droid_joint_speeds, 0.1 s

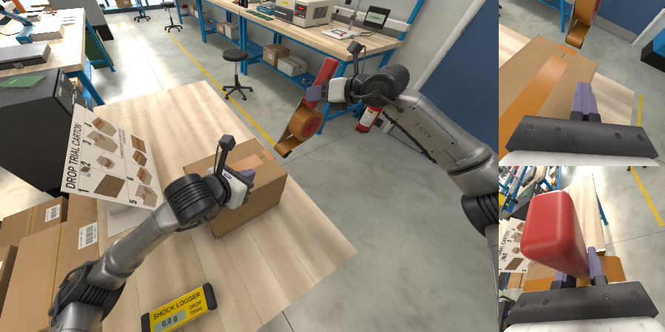R joints 81 54 -61 89 -98 50 23, 686 -306 351, 76 46 -47, 33 -89 -33, 22. L joints 55 15 -51 117 -138 71 25, 507 -73 250, 51 -72 -48, -80 -60 4, 0. Torso joints 280. Base. Head -12 50. Camera 235 -17 626, 63 -13 -77, -21 -98 0

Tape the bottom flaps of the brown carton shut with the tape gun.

[-0.19, 0.05, 0.01, 0.05, 0.02, -0.17, 0.02, 1.00, -0.10, -0.15, -0.10, -0.15, -0.25, -0.15, 0.02, 1.00, 0.000, 0.000, 0.000, 0.00, 0.00, 0.00]
